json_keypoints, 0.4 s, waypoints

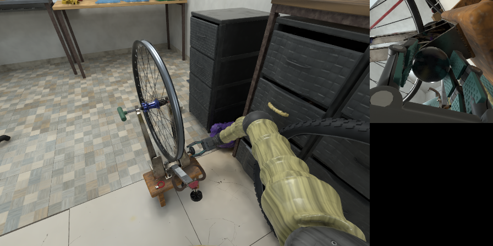R 754 -383 213, -5 100 1, -78 -4 -63, 52. Base. Head -25 40. Camera 128 -38 1032, 69 -33 -64, -43 -90 0
{"arm": {"points": [760.4, -502.6, 212.2, 782.2, -381.4, 235.9, 725.8, -384.0, 190.6]}, "base": [0.0, 0.0, 0.000], "head": [-0.442, 0.695]}

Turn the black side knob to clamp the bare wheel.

{"arm": {"points": [761.2, -501.4, 214.9, 785.4, -379.9, 210.8, 724.3, -383.3, 223.4]}, "base": [-0.1, 0.0, 0.000], "head": [-0.444, 0.694]}
